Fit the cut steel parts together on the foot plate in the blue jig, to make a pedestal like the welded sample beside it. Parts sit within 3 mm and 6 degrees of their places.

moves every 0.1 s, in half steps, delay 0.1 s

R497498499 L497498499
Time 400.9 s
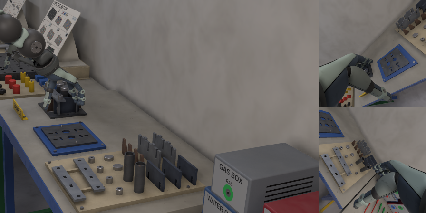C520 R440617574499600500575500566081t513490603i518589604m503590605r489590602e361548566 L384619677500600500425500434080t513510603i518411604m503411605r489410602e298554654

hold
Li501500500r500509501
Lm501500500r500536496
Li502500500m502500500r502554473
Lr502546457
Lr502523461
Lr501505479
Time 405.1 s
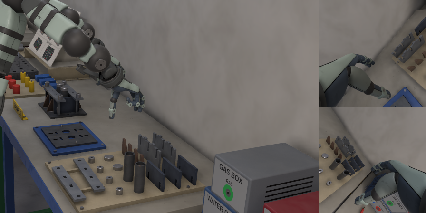C520 R483623582504600507578492562075t513494604i520580606m505584605r491534555e411547582 L463631683500600500411500454075t513506604i520420606m505416605r492466555e380559684

R451562573521440484500t500511500i500489500m500489500 L543612463501498497500t500489500i500511500m500511500
R453572572519442486500t500510500i500489500m500489500e584528457 L541616467t500490500i500511500m500511500
R463576561516450488500t500511500i500495500m500488500e586534446 L534610476t500489500i500510500m500512500
R472576546512462490500t500509500i500496500m500495500e583542452 L524598482t500489500i500505500m500507500
R483562525507480493500t500503500i500497500m500495500e565542476 L510574489i500504500m500505500
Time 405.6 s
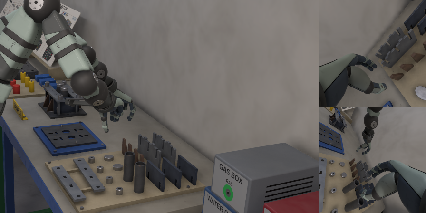C520 R471642603508595530530469590041t513511605i520564606m505566605r491534555e429552571 L477664674500600500412500453040t513489605i520437606m505434605r492466555e400577678

R490544511503492498500t500503500 L500550496t500497500m500503500
R493522504t500503499i500497499m500497499 L497522502t500498499i500502499
Rt501514497i500493499m500492498r500500498 Lt501489497i500506498m500507498r500500498
R496498500t500501500i500499500m500499500r501500500 L496498500t500499500i501500500m500501500r500500501
Ri500502501m500501501r500500501 Li500498501r500500501
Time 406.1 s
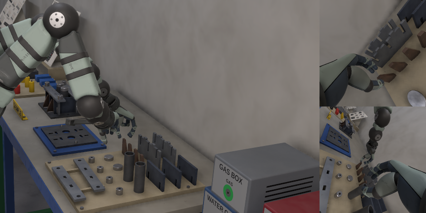C520 R469652607507594534520465592027t513520604i520559605m505559605r491534555e439559568 L479677673501600500412501453025t513479604i520442605m505441605r492466555e405585677

Rr500500501 Li500497501r500500501
Ri500502500 L498498501
hold
hold
hold
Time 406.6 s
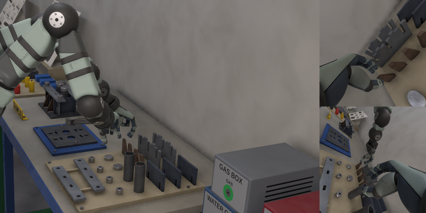C520 R469652607507594534520465592030t513518605i520560605m505560605r492534556e439559568 L479677673501600500412500453026t513480605i520441605m505441605r491466556e405585677

L497498499502500499500
hold
hold
hold
hold
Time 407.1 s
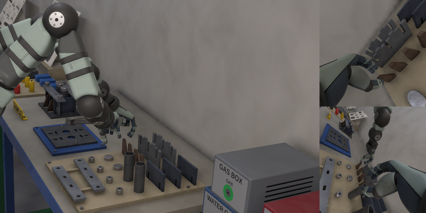C520 R469652607507594534520465592030t513518605i520561605m505560605r492534556e439559568 L479677673501600501412501453026t513480605i520441605m505441605r492466556e405585677

L497498502
R496498500 L494498502
hold
R496498500
R496498500
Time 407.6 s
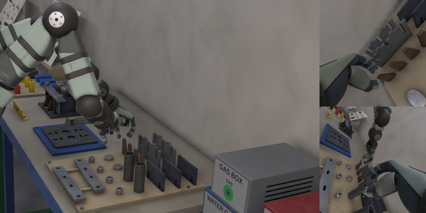C520 R469652607507594534520465592030t513518605i520561605m505560605r492534556e439559568 L479677673501600501412501453026t513480605i520441605m505441605r492466556e405584677

hold
L498500501t500497500i500502500m500502500
L498512501t500494500i500505500m500505500
L499526503498500501500t500494500
L499538503t500495500i500505500m500505500
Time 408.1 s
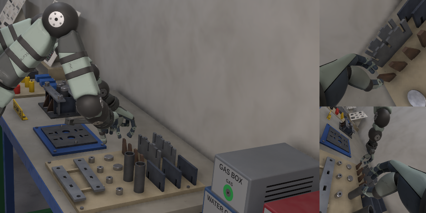C520 R469652607507594534520465592030t513518605i520561605m505560605r492534556e439559568 L479678673501600501412501453022t513478605i520443605m505443605r491466556e405585677

L498542501t500495500i500505500m500505500
L497536499t500496500i500505500m500505500
L497524499t500495500i500505500m500505500
L497512499t500495500i500505500m500505500
Lt500495500i500505500m500505500
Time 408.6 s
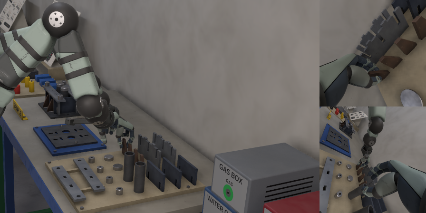C520 R469652607507594534520465592030t513518605i520561605m505560605r492534556e439559568 L479687673500600500412500453008t513471605i520450605m505450605r492466556e408592677

Lt500498499i500501499m500501499
Lt501493497i499503498m500503498r500500499
Lt501487495i499505498m500505497r500500497
Lt501485494i498507498m500506497
Lt501486495
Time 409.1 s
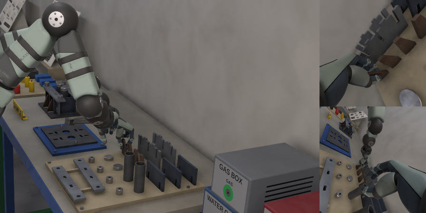C520 R469652607507594534520465592030t513518605i520561605m505560605r492534556e439559568 L479688673500600500412500453004t513469604i520452605m505452605r491466555e408592677

L497494502m499507497r500500498
L497476502i499507497r500500498
L492454505499504498500r500500498
L466440517498520497500e458450550
L435438532495538496500r500500498
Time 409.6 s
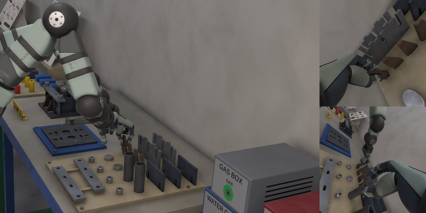C520 R469652607507594534520465592030t513518605i520561605m505560605r492534556e438559568 L479683673501600500411501454003t513468604i520452605m505452605r492466551e406589678

L411452546493552497500
L398470555492560495500
L393484555491564494500r500499498
L394490553491566494500
L394494550492566495500
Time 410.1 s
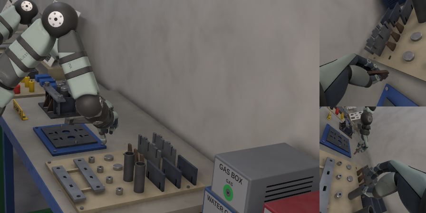C520 R468652607507594534520465592030t513518605i520561605m505560605r492534556e438559568 L456673685504600493400504500003t513468604i520453605m505452605r492466549e380577704

L395496552492566495500
L394498553491566494500r500499499
L395500554492566495500
L395506554492566495500
L398514552492564495500
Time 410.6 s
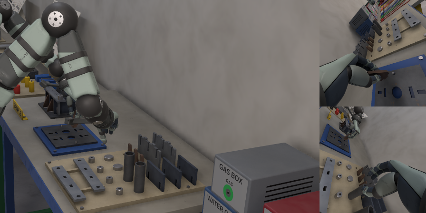C520 R468652607507594534520465592030t513518605i520561605m505560605r492534556e438559568 L431672697504599485415511552003t513468604i520453605m505452605r491465547e355581717

L408528546493556497500
L425540538494546499500
L454544524497528499500
L479540508500512500500
L493522500
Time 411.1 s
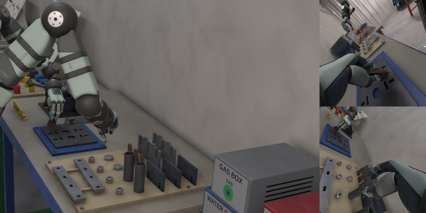C520 R468652607507594534520465592030t513518605i520561605m505560605r492534556e438559568 L407680709499598479452518586003t513468604i520453605m505452605r491464547e354587721

hold
hold
hold
hold
L501498497
